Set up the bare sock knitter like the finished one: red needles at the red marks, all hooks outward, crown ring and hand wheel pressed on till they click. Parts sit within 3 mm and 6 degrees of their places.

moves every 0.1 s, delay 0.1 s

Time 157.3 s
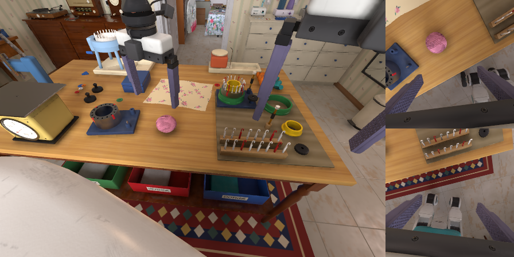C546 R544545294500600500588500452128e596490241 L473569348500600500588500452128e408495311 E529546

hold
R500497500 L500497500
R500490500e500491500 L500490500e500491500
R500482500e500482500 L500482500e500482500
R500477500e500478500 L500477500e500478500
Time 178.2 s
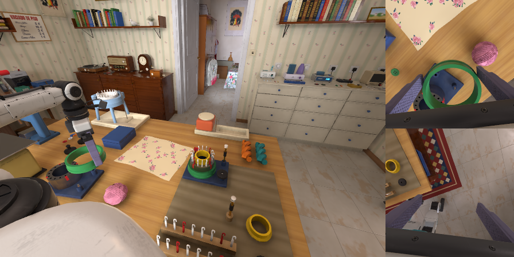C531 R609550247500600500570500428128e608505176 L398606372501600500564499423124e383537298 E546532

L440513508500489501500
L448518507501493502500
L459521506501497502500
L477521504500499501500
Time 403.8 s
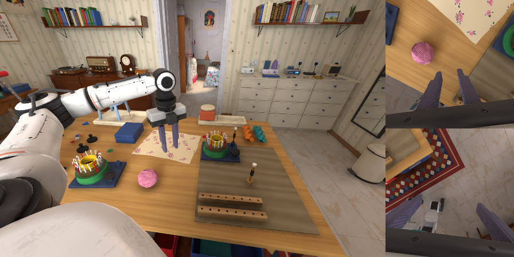C531 R609549247500600500570500428128e608505176 L482596371500600500586500552036e414540335 E546532

L564500494500516499500
L563502495500516499500
L563503495500515499500
L563503494500515499500
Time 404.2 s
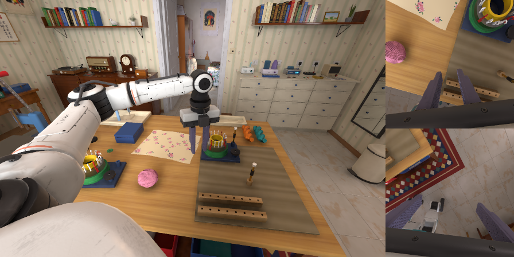C531 R609549247500600500570500428128e608505176 L510597368499600500596501529036e436537344 E546532

L563503494500516499500
L563505495501515500500
L564506495501512499500e560497493
L562508495501509499500
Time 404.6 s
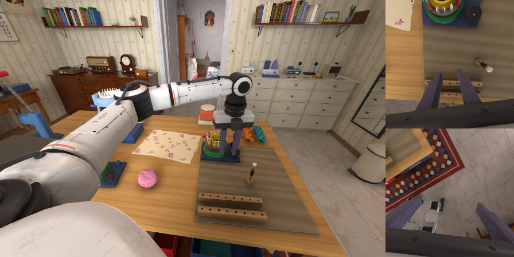C531 R609549247500600500570500428128e608505176 L538599366499600499600501507036e463537346 E546532

L554509496501506499500
L544513496
L530514498
L516512500
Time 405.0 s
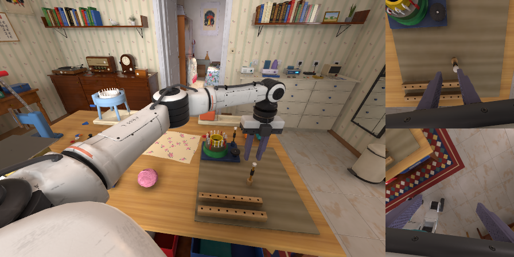C531 R609549247500600500570500428128e607505176 L560603363500600499600500499036e487538339 E546532

L506507501
hold
L500500501500500500500
hold
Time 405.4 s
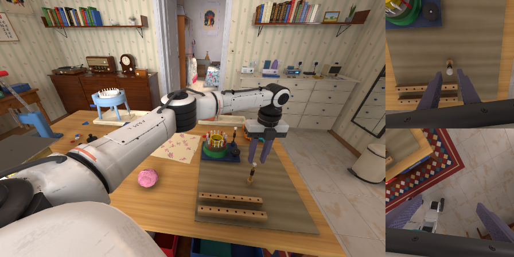C531 R609549247500600500570500428128e608505176 L562605363500600500600500500036e492540337 E546532

hold
L500507500
L500514500
L500520500
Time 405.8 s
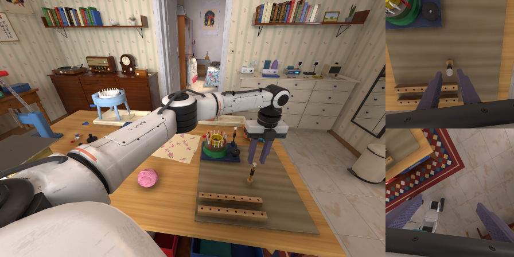C531 R609549247500600500570500428128e608505176 L563607364500600500600500500036e492540337 E546532

L500522500
L500520500
L500515500
L500508500
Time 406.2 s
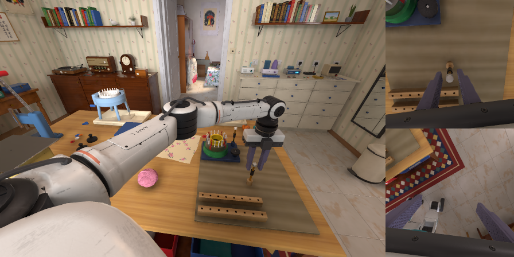C531 R609549247500600500570500428128e608505176 L562616364500600500600500500036e493545337 E546532

hold
hold
L500499500500500500464
hold
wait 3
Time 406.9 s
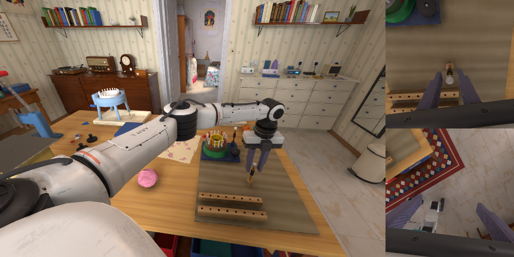C531 R609549247500600500570500428128e608505176 L562617364500600500600500500029e493546337 E546532

hold
hold
hold
L500490500
L499479500
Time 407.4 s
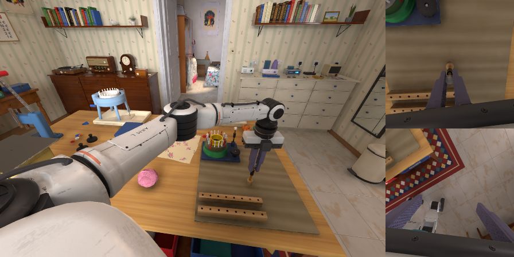C531 R609549247500600500570500428128e608505176 L562617364500600500600500500014e493546337 E546532

L494470501e492482505
L485467503
L467469506500497500500
L450476509500493500500
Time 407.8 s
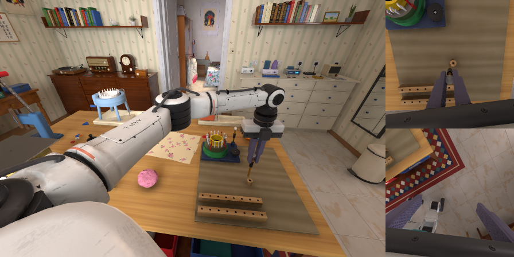C531 R609549248500600500570500428128e608505176 L558604364500600500600500500014e488540339 E546532

L440483511499490500500
L436488511499487500500
L435492511499486501500e440497506
L435494510499485501500e440496500
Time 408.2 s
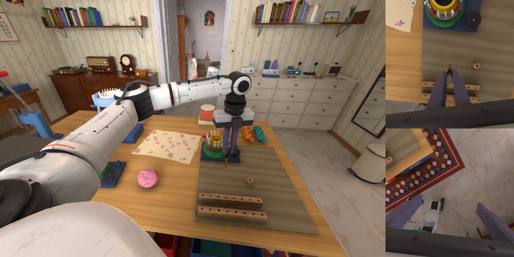C531 R609549247500600500570500428128e608505176 L532597369501600501599499516014e463537346 E546532

L435496511499485501500
L434498511499485501500
L435498511500486500500
L435499511500486500500
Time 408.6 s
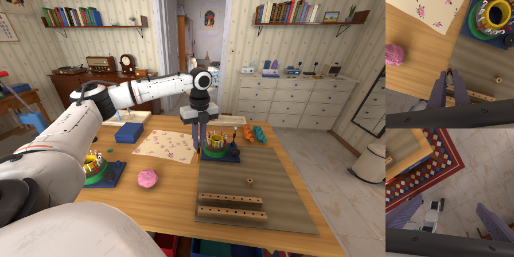C531 R609549247500600500570500428128e608505176 L503596374501600500592499538014e437537344 E546532

L435499511499485501500
L435500511499485501500
L436501511500486501500
L436501511500486501500
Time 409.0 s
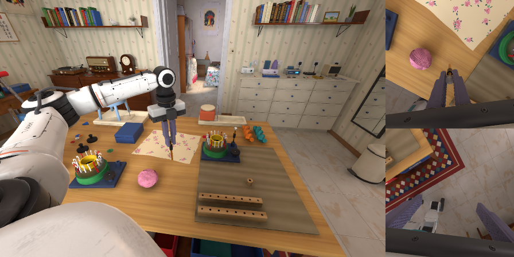C531 R609549247500600500570500428128e608505176 L474596379501600500582500558014e416539336 E546532

L435501512500485501500
L435502512500485501500
L436504511500486500500
L436505511500486500500e479504480
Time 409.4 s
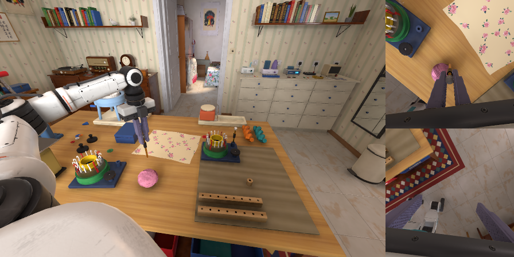C531 R609549247500600500570500428128e608505176 L446597384500600499567500574014e402540326 E546532

L436507511501487501500e484504483
Re501501500 L438509511500489501500e488504487
L447513509500493501500
L459517507501497501500
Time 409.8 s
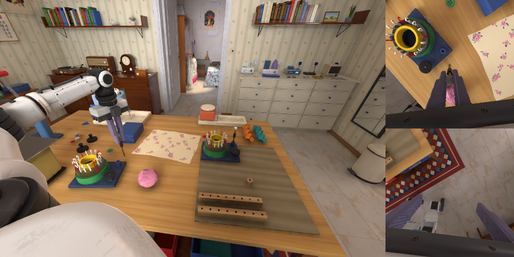C531 R609549247500600500570500428128e608506176 L418600388501600499552500585014e395541318 E546532

L476519504501499501500
L491517502
L499510501
L500503500
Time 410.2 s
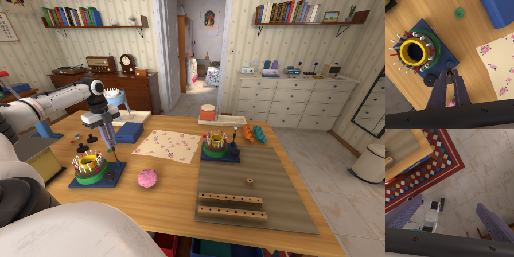C531 R609549247500600500570500428128e608506176 L409608390500600500551500586014e393542316 E546532

hold
hold
L501500500
L501501500
L501502499
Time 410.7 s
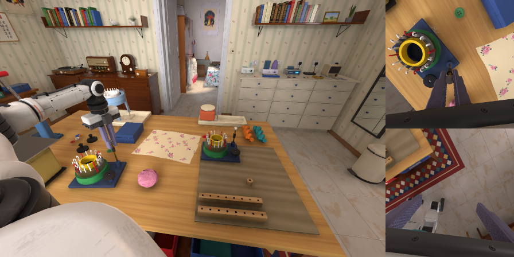C531 R609549247500600500570500428128e608506176 L409608390500600500551500586014e393542316 E546532

L501503499
L500505500
L500506500
L500505500
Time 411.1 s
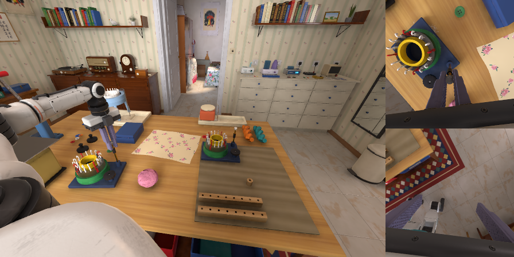C531 R609549247500600500570500428128e608506176 L409610389500600500551500586014e393542316 E546532

L500505500
L500506500
L500506500
L500505500
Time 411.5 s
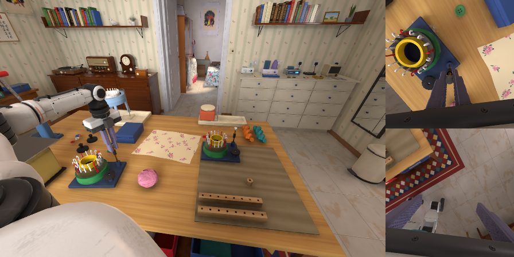C531 R609549247500600500570500428128e608506176 L409612389500600500551500586014e393542316 E546532

L500505500
L500505500
L500505500
L500504500
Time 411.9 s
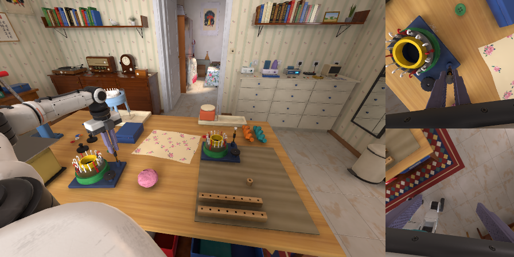C531 R609549247500600500570500428128e608506176 L409615389500600500551500586014e393542316 E546532

hold
hold
L500501500500500500511
hold
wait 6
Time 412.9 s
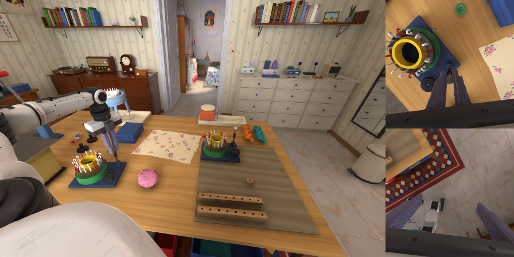C531 R609549247500600500570500428128e608506176 L409615389500600500551500586014e393542316 E546532

hold
hold
hold
L500496500
